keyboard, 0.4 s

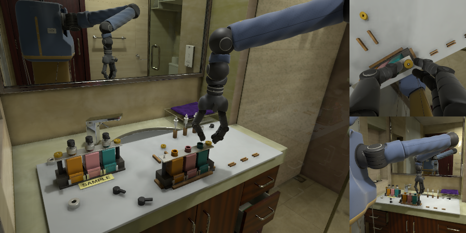R 159 392 802, 0 100 1, 100 0 2, 24, tips 0 -24 176, 15 23 178, -15 23 178. Base. Camera 1348, 2 37 93, 100 -6 0

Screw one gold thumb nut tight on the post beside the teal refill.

> f14 s1
